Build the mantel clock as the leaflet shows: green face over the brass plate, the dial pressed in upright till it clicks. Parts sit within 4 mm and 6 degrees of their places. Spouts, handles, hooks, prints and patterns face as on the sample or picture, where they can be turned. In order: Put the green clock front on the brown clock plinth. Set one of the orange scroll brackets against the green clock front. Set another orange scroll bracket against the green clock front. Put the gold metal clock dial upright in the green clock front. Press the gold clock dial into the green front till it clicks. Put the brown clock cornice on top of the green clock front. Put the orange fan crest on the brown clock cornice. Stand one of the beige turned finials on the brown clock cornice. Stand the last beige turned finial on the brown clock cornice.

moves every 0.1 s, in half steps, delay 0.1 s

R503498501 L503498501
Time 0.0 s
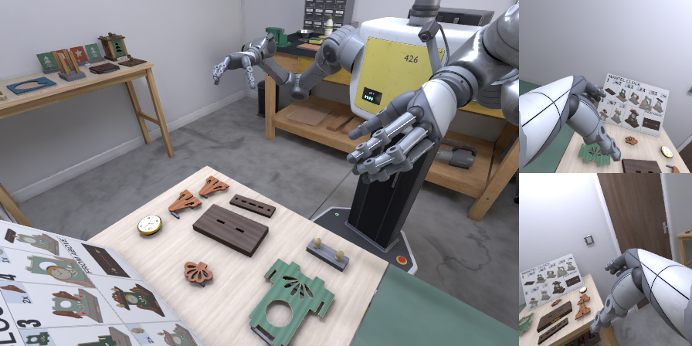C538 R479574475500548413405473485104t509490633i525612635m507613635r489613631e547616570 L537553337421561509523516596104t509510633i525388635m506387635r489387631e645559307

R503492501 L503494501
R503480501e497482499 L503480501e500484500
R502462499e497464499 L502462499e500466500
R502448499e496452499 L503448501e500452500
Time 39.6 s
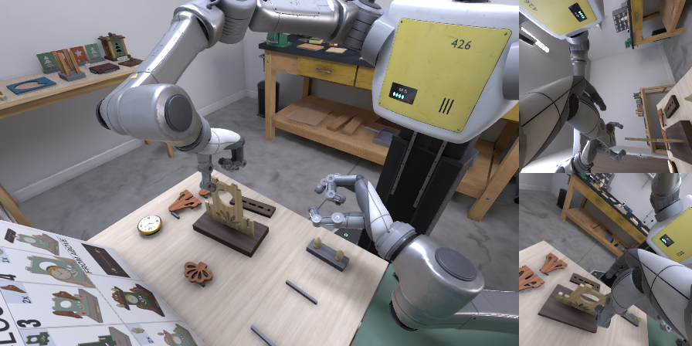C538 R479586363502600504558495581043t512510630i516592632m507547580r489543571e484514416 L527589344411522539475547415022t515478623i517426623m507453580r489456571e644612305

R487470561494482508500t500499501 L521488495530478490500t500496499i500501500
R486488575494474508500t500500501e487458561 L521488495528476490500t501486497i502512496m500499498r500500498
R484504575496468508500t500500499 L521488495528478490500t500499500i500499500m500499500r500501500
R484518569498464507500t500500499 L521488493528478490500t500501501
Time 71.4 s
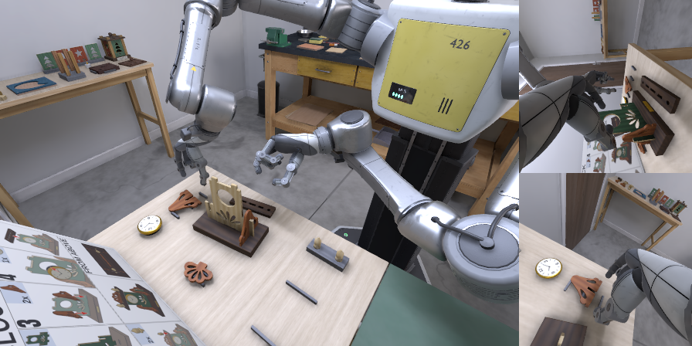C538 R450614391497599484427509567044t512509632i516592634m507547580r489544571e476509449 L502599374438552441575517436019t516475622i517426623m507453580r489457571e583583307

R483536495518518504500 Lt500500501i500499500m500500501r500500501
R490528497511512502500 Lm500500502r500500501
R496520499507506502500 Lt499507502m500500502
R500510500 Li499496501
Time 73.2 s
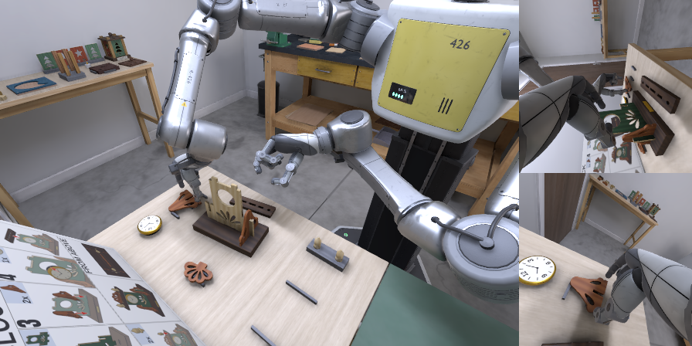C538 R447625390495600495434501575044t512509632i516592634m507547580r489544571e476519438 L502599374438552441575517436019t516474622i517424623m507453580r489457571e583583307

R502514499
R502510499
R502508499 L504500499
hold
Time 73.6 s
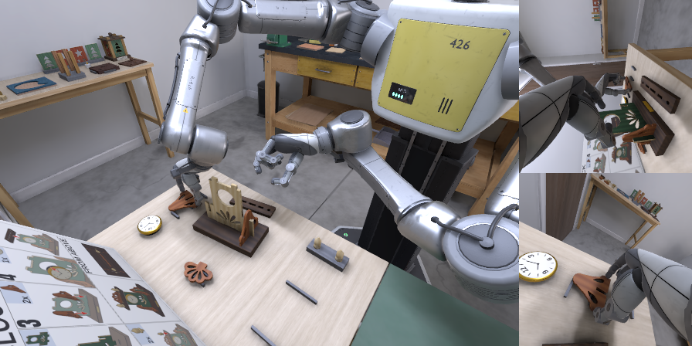C538 R447628390495600494434501575044t512509632i516592634m507547580r489544571e476521437 L502599374438552441575517436019t516474622i517424623m507453580r489457571e583583307

hold
hold
R504500501494500506500e501496497
R508502504486502513500
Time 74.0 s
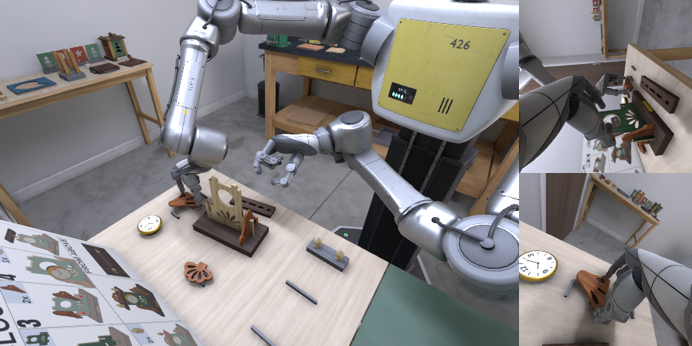C538 R447628390493599493434501575044t512509632i516592634m507547580r489544571e476520437 L502600374438552441575517436019t516474622i517424623m507453580r489457571e583583307

R509502507478502522500
R509504507475502526500t500499500
R508504506476500523500
R508504504482500517500
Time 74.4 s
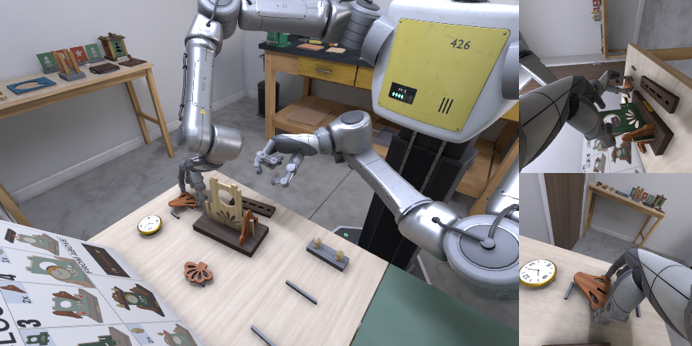C538 R448629391478595477434503575045t512508632i516593633m507547580r489544571e475519441 L502599374438552441575517436019t516474622i517424623m507453580r489457571e583583307

R505502502491500510500 L502498499
hold
R502500499
Rt500501500
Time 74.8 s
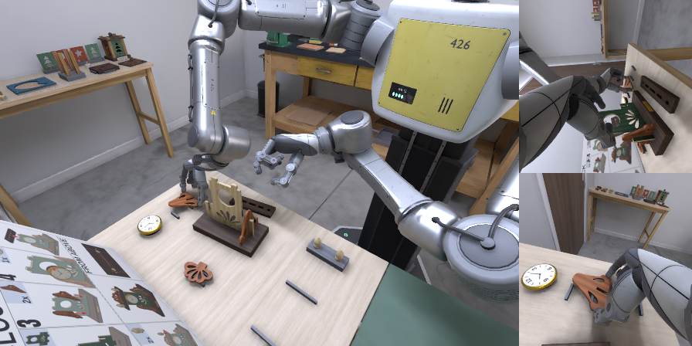C538 R448629391474592473434503575045t512508632i516593633m507547580r489544571e475519441 L502599374438552441575517436019t516474622i517424623m507453580r489457571e583583307

Rt501502498i500498498
R502502499t501506495i500494495
Rt502509492i500491492
R502500499t501506495i500496497
Rt500504502i501491502r500500499
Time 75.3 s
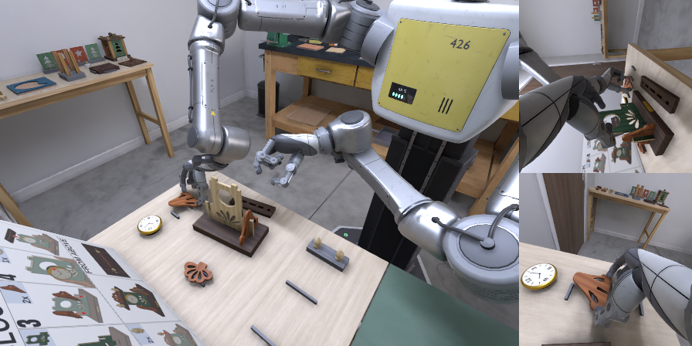C538 R448629391474593473434503575042t513512627i516595628m507547580r489544571e475519441 L502599374438552441575517436019t516474622i517424623m507453580r489457571e583583307

Rt500507503i502484503m500500497r500500497
Rt500512501i502481500
Rt501514499i501484499m500500496r500500497
R502498499t501516498i501485498m500500497r500500497
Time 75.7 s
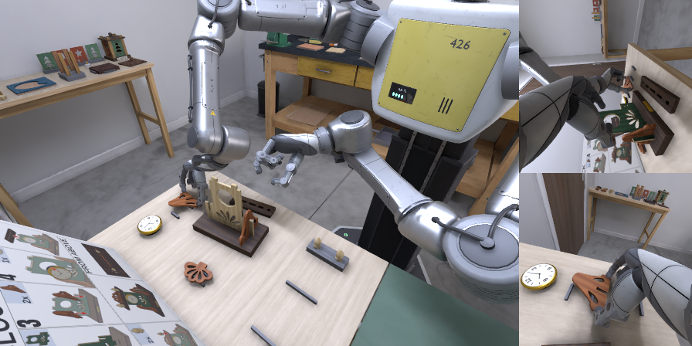C538 R448629391474593473434503575042t512510630i517591631m507547577r489544569e475519441 L502599374438552441575517436019t516474622i517424623m507453580r489457571e583583307

Rt501515498m500500497r500500497 L502498499
R502496499t501515498m500500497r500500497 L500494500502502499500
R502492499t501514497m500500497r500500497 L498488501506506500500
R504482501498498501500t501514497m500500497r500501497 L497482503511510501500
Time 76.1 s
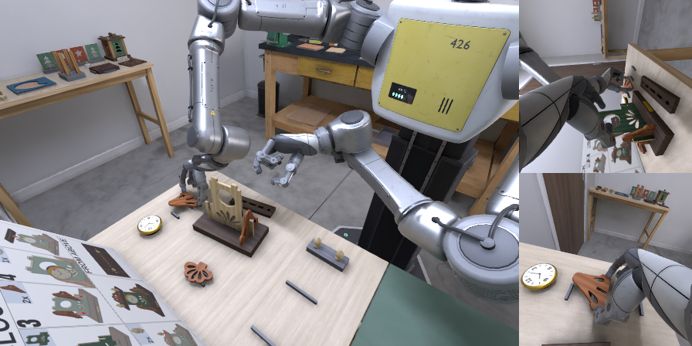C538 R448629391474593473434503575041t513512631i517591631m507547573r489544565e475519442 L502599374438553442574517436019t516474622i517424623m507453580r489457571e584583306

R511472501494494500500t501514497m500500497r500501497 L495476504516516503500
R516462503487488500500t501513497m500500497 L494470508522520503500
R520456504483480500500t501512497m500501498r500501498 L495468510524524502500
R527452505478476499500t501512497m500501498 L494468513527524503500
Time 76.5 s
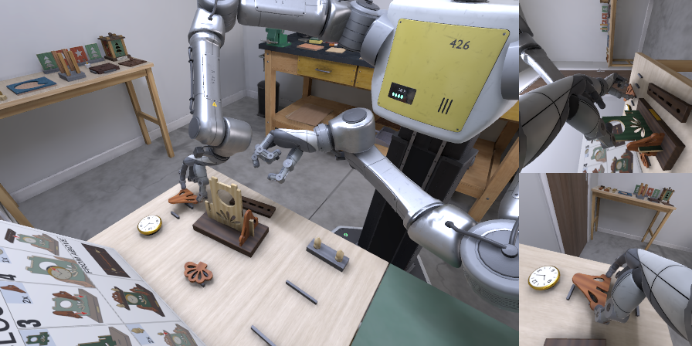C538 R449623391476591466429508570040t513513631i517592631m507547569r489545562e475513449 L500594376431559457566527430019t516474622i517424623m507453580r489457571e588580300

R529448505475472500500t501512497m500501499r499502499 L494470515527524503500
R529448505475472500500t501512497m500501499e510466577 L494472515527524503500e528494476
R528448503475470500500t501512497e512470578 L491472516527526505500e524496479
R529448505474470498500e516478583 L486468513529524505500
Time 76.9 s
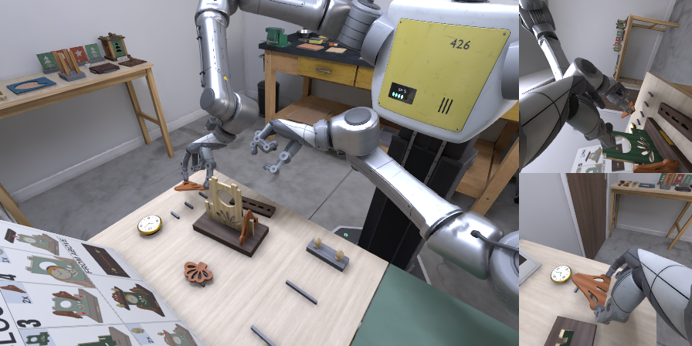C538 R455612391485583447417519553041t513513631i517592631m507548568r489547560e477506466 L498589380425563481553541426019t516474622i517424623m507453580r489457571e593579296

R529448505474470498500 L478462510527524505500
R529448505474470498500 L465452504525522506500
R528450503472472499500 L456446494525520506500
R526450502472472499500 L452444489522516507500
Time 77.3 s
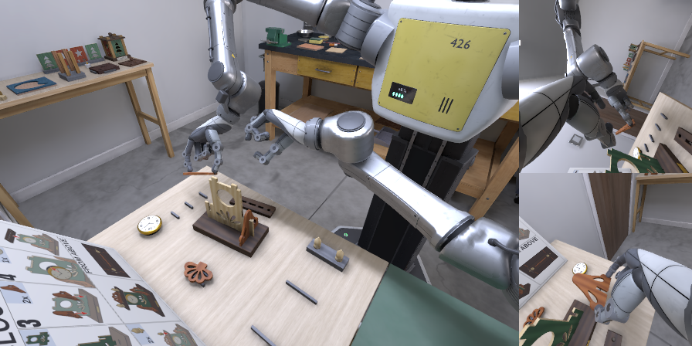C538 R461602391499572430408527530041t513513631i517592631m507548568r488547560e482503484 L491580383422562505540557428019t516474622i517424623m507453580r489457571e594578294

R528450501474470498500 L456450488517512507500
R528450503474470498500 L467460490510508505500
R528450503474472498500e531512570 L480472492505504502500
R524454502475474500500e527518559 L492486494
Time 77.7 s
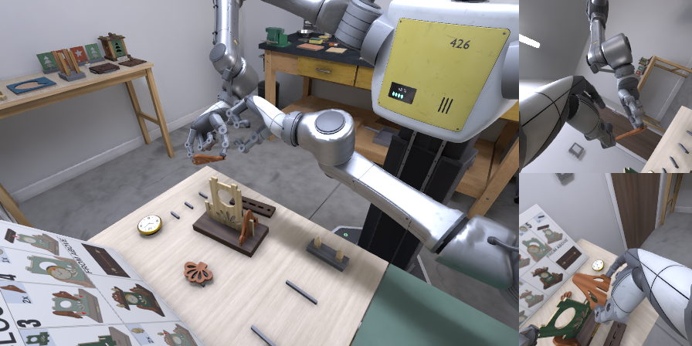C538 R467591391515558420405531505041t513513631i517592631m507548568r488547560e488503500 L482571381421558518532565431019t516474622i517424623m507453580r489457571e591574294

R522460501479476501500e521516550
R517470500485482499500e514512529
R511480501489490499500
R506490498494494500500
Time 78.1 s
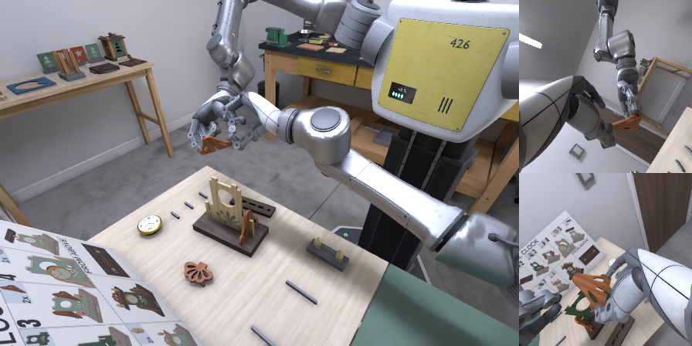C538 R472584391527547416406531487041t513513631i517592631m507548568r488547560e492506508 L482570381421558518532566432019t516474622i517424623m507453580r489457571e590574294

hold
hold
hold
L501500502t501496500i501503500
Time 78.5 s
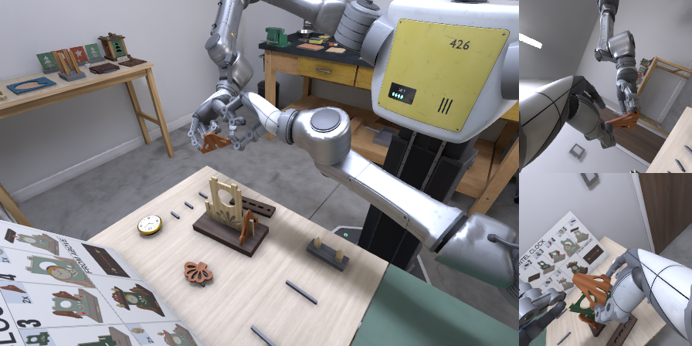C538 R472583391529545416406530485041t513513631i517592631m507548568r488547560e492506508 L482570381420558518532566432019t516474622i517424623m507453580r489457571e590574294

L499502503499502503500t501495500i501505500
L493506505497502503500t501495500
L489508504496502501500t501495500i500505500
L485510505496502501500t501495500i500505500
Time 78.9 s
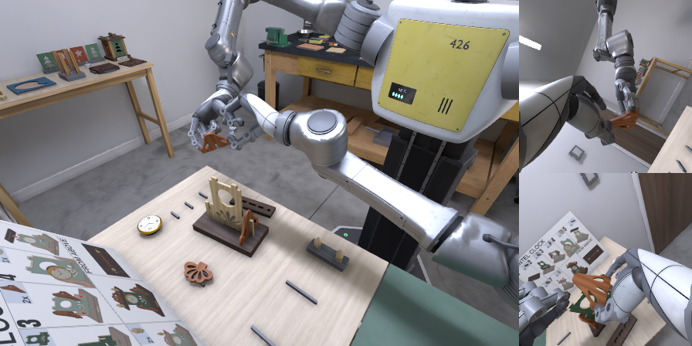C538 R472583391528546416406530485041t513513631i517592631m507548568r488547560e492506508 L480572381420557518530565430011t517468622i518429624m507453580r489457571e589574295

L483512506496502501500t501495500i500505500
L481514507t501495500i501505500
L482512504t501495500i501505500
L486510503t501495500i501505500
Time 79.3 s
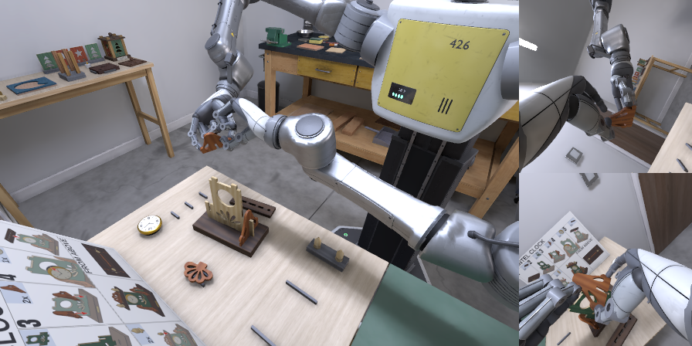C538 R472583391528546416406530485041t513513631i517592631m507548568r488547560e492506508 L475575383420557518530564429002t518462622i519435624m507453580r489457571e587575298

L489508504t501495500i500505500
L492506501t501495500i500505500
L496502501t500498500i500505500
Lt500496498i501505497
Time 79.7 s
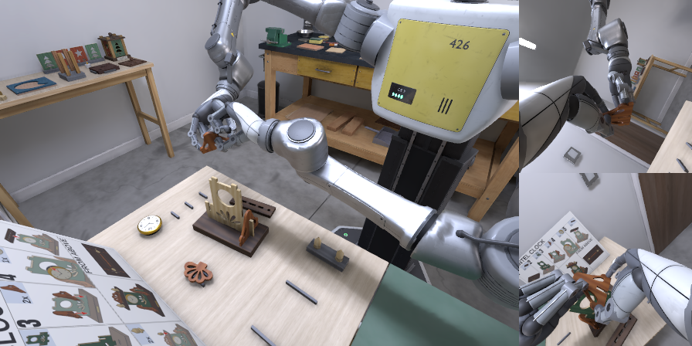C538 R472583391528546416406530485041t513513631i517593631m507548568r488547560e492506508 L473576383420557518530564429000t518458623i519439625m507453580r489457571e585576300

Lt501487494i503513492m500500498r500500498
Lt502478489i504520486m500500496r500500497
Lt502476488i504521486r500500497
Lt503476488m500500497r500500497
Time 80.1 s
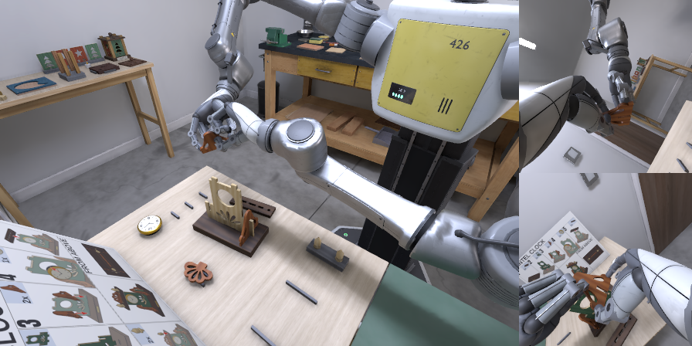C538 R472583391528545416406530485041t513513631i517593631m507548568r488547560e492506508 L473576383420557518530564429000t519457622i520441623m507453576r489457568e585576300

Lt503477488i504521486m500500497r500500497
Rt501506499i500491500 Lt503477488m500500497r500500497
R503500497t500499500i500499500 Lt502477488m500500497r500499497
Rt500499501i500501501e495508498 Lt503476488m500500497r500499497
